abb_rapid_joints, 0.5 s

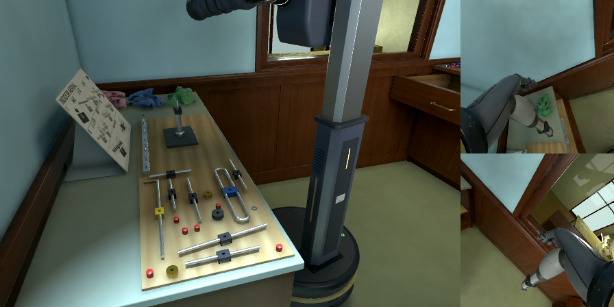R joints 15 121 -20 117 103 -40 21, 451 -442 1220, 0 0 -100, 100 0 0, 96, tips 15 -12 123, 21 106 124, 4 106 125, -13 107 122, -28 104 102. L joints 76 14 -44 99 39 -115 52, 574 60 1268, 0 0 -100, -100 0 0, 96, tips 15 12 123, 21 -106 124, 4 -106 125, -13 -107 122, -28 -104 102. Torso joints 824. Base. Camera -784 835 1298, 77 -44 -46, -50 -86 -1
T_ROB_R: MoveAbsJ [14.8,120.7,-19.5,116.6,103.0,-39.8,21.3], vmax, fine, tool0;
T_ROB_R: g_MoveTo 96.0;
T_ROB_R: Set_thumb [14.9,-12.0,123.1];
T_ROB_R: Set_index [21.1,105.6,124.2];
T_ROB_R: Set_middle [3.9,106.2,125.3];
T_ROB_R: Set_ring [-12.6,106.7,121.6];
T_ROB_R: Set_little [-28.1,104.4,102.2];
T_ROB_L: MoveAbsJ [75.5,14.1,-44.5,98.9,39.3,-115.2,51.5], vmax, fine, tool0;
T_ROB_L: g_MoveTo 96.0;
T_ROB_L: Set_thumb [15.1,12.0,123.1];
T_ROB_L: Set_index [21.1,-105.7,124.2];
T_ROB_L: Set_middle [4.0,-106.2,125.3];
T_ROB_L: Set_ring [-12.5,-106.9,121.5];
T_ROB_L: Set_little [-28.1,-104.4,102.2];
Set_torso [824.5];
Set_base [0.0,0.0,0.0];

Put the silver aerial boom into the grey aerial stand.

T_ROB_R: MoveAbsJ [13.6,120.6,-18.4,116.4,102.6,-39.9,21.9], vmax, fine, tool0;
T_ROB_L: MoveAbsJ [75.4,14.3,-44.4,98.5,39.3,-114.6,51.2], vmax, fine, tool0;
Set_base [9.4,0.0,2.4];
